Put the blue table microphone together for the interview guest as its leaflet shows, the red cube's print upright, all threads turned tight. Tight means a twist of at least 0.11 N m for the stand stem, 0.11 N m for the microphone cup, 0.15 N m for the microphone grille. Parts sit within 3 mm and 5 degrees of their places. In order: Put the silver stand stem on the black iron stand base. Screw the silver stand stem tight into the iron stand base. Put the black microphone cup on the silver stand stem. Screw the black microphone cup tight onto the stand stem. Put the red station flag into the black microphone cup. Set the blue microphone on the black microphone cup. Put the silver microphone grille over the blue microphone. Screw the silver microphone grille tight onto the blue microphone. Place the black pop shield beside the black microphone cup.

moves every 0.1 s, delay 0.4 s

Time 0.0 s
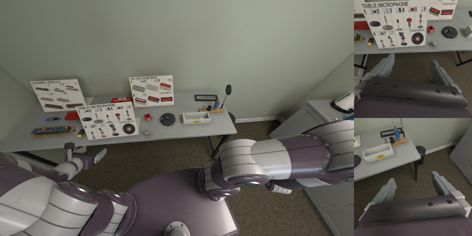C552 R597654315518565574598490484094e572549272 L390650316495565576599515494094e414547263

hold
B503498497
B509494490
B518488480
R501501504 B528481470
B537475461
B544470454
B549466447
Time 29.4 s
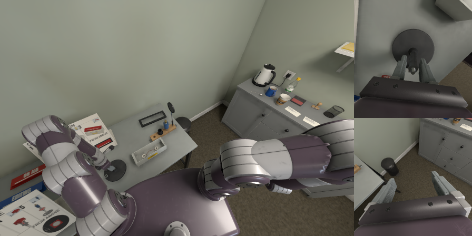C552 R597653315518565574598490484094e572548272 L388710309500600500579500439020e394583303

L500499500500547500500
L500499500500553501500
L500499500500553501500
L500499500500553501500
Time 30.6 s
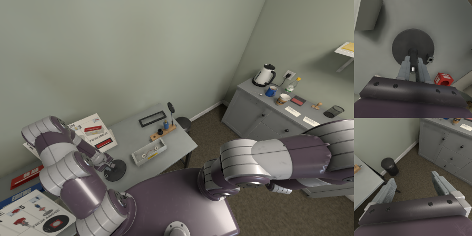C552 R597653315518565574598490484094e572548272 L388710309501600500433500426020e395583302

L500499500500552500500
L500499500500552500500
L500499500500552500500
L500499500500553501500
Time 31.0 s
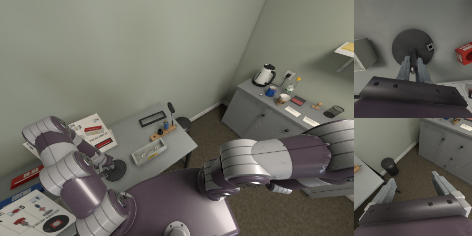C552 R597653315518565574598490484094e573548272 L388710309500600500400500492020e395583303

L500499500500553501500
L500500500500552501500
L500500500500552501500
L500499500500553501500
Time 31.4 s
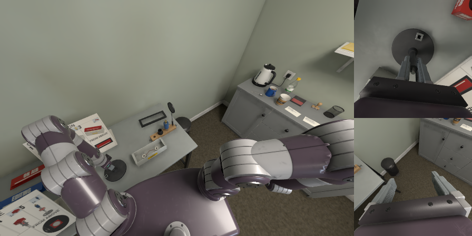C552 R597653315518565574598490484094e573548272 L388710309500600500423500563020e394583303

L500499500500553501500
L500500500500552501500
L500499500500542501500
L500499500500523500500
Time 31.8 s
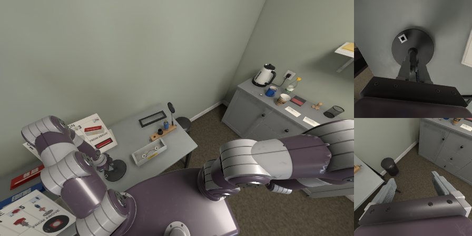C552 R597653315518565574598490484094e573548272 L388710309500600500489500599020e394583303

hold
hold
hold
L500499500500499500515
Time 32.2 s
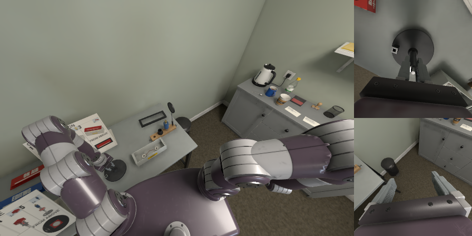C552 R597653315518565574598490484094e573548272 L388710309500600500553500585020e394583303

hold
hold
hold
L500500500500490500500
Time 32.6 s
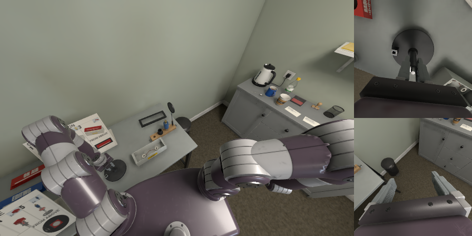C552 R597653315518565574598490484094e572548272 L388710309500600500554500584020e394583303

L500500500500468500500
L500500499500450500500
L500499499501444500500
L500499499501443500500
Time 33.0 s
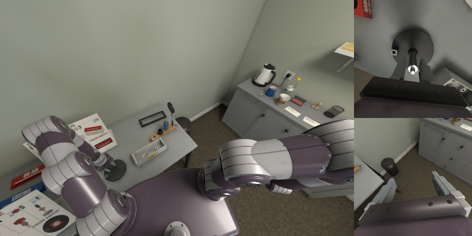C552 R597653315518565574598490484094e572548272 L388710309500600500553500585035e394583303

L500499500500443500500
L501500499500444499500
L501500499500444499500
L500500500500443500500
